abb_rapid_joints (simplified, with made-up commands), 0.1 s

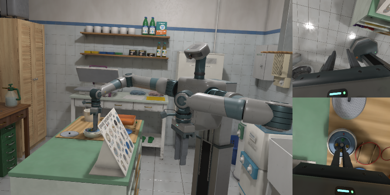R joints 97 71 -111 98 -90 76 58, 546 -518 65, 0 0 -100, -52 -86 0, 10. L joints 108 75 -100 128 -82 93 -136, 438 393 200, 0 0 -100, -17 -99 0, 44. Torso joints 734. Base. Camera 1033 1199 640, -45 -87 -18, -89 45 5
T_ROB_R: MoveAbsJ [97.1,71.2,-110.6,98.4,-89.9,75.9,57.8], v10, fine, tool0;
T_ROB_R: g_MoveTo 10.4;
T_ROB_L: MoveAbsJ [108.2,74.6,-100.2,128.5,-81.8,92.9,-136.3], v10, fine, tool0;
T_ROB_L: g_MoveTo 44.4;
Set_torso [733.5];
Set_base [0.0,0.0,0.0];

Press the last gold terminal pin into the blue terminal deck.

T_ROB_R: MoveAbsJ [97.6,71.5,-110.3,98.8,-89.8,76.7,57.9], v40, fine, tool0;
T_ROB_R: g_MoveTo 0.0;
T_ROB_L: MoveAbsJ [108.3,74.8,-100.2,128.6,-81.8,92.9,-136.3], v10, fine, tool0;
